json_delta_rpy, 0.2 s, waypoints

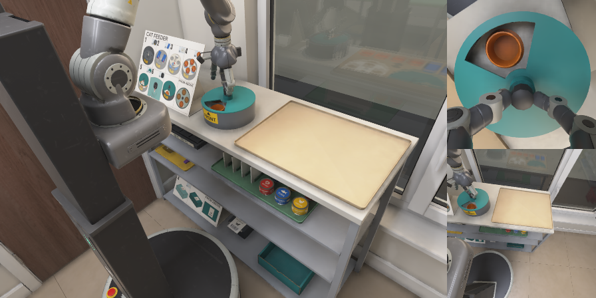R 534 52 127, 0 -1 -100, 55 83 0, 25, tips 0 -24 175, 30 116 164, 0 24 177, -30 114 166. Base. Camera -212 -649 649, 54 56 -63, 66 -75 -9

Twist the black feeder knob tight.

{"arm": {"position": {"x": 0.2, "y": 0.1, "z": 1.0}, "rotation": {"roll": 0.0, "pitch": 0.0, "yaw": -5.5}, "grip": 0.07, "thumb": {"thumb_x": 0.0, "thumb_y": 18.9, "thumb_z": -6.9}, "index": {"index_x": 0.0, "index_y": -7.8, "index_z": 5.3}, "middle": {"middle_x": 0.0, "middle_y": -29.1, "middle_z": -12.0}, "ring": {"ring_x": 0.0, "ring_y": -7.4, "ring_z": 4.9}}}
